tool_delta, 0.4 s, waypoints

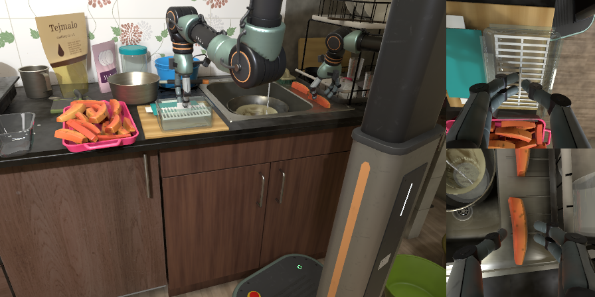R 396 378 1218, 0 93 36, 94 -12 31, 43, tips 0 -31 145, 12 29 146, -12 29 146. L -109 330 951, 0 100 0, 32 0 -95, 4, tips 0 10 145, 12 -11 146, -12 -11 146. Base. Camera 1238, 1 46 89, 100 -3 0

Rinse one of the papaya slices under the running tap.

R496498513506500502501t500500500i500500500m500500500 L462469436529499498503t500503500i500500500m500500500 B500500500
